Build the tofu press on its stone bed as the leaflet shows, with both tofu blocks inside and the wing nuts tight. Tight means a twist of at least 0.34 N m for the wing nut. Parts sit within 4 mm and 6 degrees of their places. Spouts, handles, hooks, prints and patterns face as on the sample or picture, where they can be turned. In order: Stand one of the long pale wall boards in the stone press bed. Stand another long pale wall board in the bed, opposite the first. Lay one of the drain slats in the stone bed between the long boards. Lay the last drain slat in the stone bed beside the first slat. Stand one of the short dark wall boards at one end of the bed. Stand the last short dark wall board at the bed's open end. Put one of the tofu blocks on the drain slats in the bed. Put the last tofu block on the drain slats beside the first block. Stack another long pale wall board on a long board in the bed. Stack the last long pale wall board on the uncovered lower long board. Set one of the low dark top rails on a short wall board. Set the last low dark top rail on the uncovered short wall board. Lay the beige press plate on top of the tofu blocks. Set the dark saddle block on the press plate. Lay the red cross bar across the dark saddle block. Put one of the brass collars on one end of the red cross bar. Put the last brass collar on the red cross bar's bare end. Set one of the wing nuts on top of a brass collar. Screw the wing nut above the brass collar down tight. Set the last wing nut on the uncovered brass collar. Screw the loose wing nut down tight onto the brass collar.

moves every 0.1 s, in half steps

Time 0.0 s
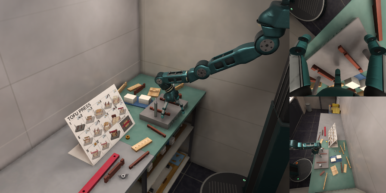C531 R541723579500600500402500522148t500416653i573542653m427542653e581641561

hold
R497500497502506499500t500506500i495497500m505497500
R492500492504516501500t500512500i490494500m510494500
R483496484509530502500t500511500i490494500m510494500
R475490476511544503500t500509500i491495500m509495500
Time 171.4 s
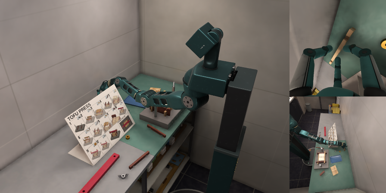C531 R422726618454589505568539438035t500475653i522513652m478513652e506685556

R502532499499500503500
R502542499
R501544502
R499534503
R500526500
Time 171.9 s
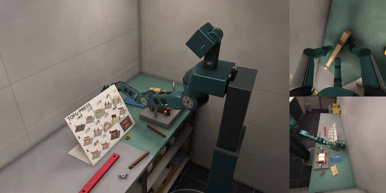C531 R422735618453588504567539438035t500475653i522513652m478513652e506685556

R502514499
hold
hold
hold
Rt500510500i492495500m509495500
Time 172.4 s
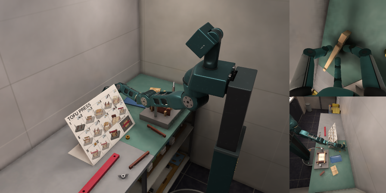C531 R422737618453588505567540438034t500475653i522513652m478513652e506685556

Rt500513500
Rm507496500
Rt500509499i496498500m505497500
Rt500512497i493496499m508496498
Rt500516495i491495498m510494497
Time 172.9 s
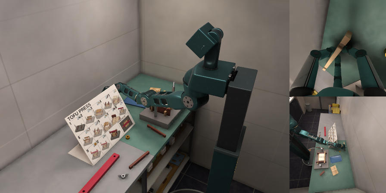C531 R422737618453588505567540438019t500485655i516509654m484509654e506685556

Rt500518493i489493496m512493495
Rt500520490i487492493m514492492
Rt500521487i486492492
hold
hold
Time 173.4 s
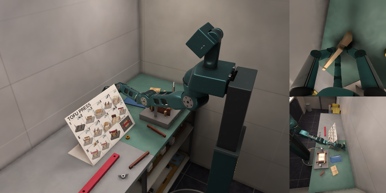C531 R422737618453588505567540438017t500486653i515509654m484509654e506685556

hold
hold
R498496501e498490501
R498486501e498480501
R498472501e500470500
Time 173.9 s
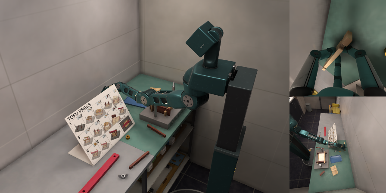C531 R422735618453588504567539438017t500486653i515509654m484509654e506683556

R500460500e500464500
R502450499e502462499
R502444499e501462497
R500450500e502460499
R499458498e500460500
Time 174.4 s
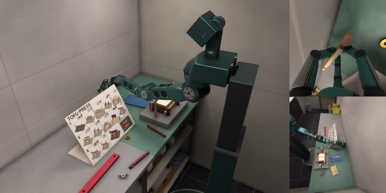C531 R422722618453588505567539438017t500486653i515509654m484509654e506673556

R499458498e500458500
R500456500e500456500
R500456500e500456500
R502460499e500458500
R500458500e500456500
